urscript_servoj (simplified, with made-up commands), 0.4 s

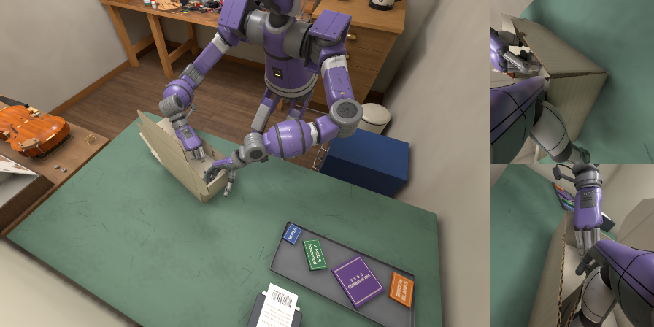R joints 69 30 -38 89 73 -66 -37, 557 -65 25, 7 16 -98, 38 91 18, 34, tips 15 13 109, 15 81 110, 6 43 74, -9 40 67. L joints 103 40 -92 89 73 -34 -65, 632 93 31, 71 8 -70, 14 96 26, 70, tips 15 -6 124, 21 -95 124, 4 -88 125, -13 -88 121. Torso joints 399. Base. Camera 933 406 747, -50 -33 -80, -55 83 0
right: servoj([1.1996, 0.5201, -0.6589, 1.5509, 1.2719, -1.1543, -0.6387])
right: rq_move(165)
right: set_thumb([0.015, 0.013, 0.109])
right: set_index([0.015, 0.081, 0.110])
right: set_middle([0.006, 0.043, 0.074])
right: set_ring([-0.009, 0.040, 0.067])
left: servoj([1.8009, 0.6952, -1.6086, 1.5502, 1.2771, -0.5859, -1.1384])
left: rq_move(69)
left: set_thumb([0.015, -0.006, 0.124])
left: set_index([0.021, -0.095, 0.124])
left: set_middle([0.004, -0.088, 0.125])
left: set_ring([-0.013, -0.088, 0.121])
set_torso([0.399])
set_base([0.000, 0.000, 0.0000])

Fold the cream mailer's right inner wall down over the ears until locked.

right: servoj([1.2297, 0.5611, -0.6230, 1.5912, 1.2470, -1.1780, -0.5255])
right: rq_move(166)
right: set_index([0.015, 0.080, 0.110])
right: set_ring([-0.010, 0.040, 0.066])
left: servoj([1.7954, 0.6824, -1.6271, 1.5305, 1.2511, -0.6043, -1.1339])
left: rq_move(87)
left: set_index([0.028, -0.081, 0.126])
set_base([0.000, 0.000, 0.0004])
